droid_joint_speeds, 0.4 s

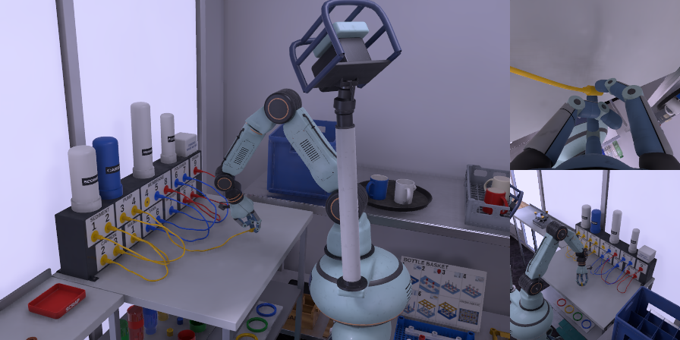R joints 1 25 117 -26 53 147, 337 -96 47, -32 -35 -88, -54 -70 47, 19, tips 0 28 102, 12 2 145, -13 2 145. Torso joints 286. Base. Camera -283 1545 889, 33 -88 -33, -93 -36 2

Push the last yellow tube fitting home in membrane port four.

[-0.30, -0.03, -0.34, -0.11, 0.32, -0.91, 0.97, 0.000, 0.000, 0.000, 0.000, 0.000, 0.000, 0.000, 0.000, 0.000, 0.000, 0.000, 0.000, 0.000]
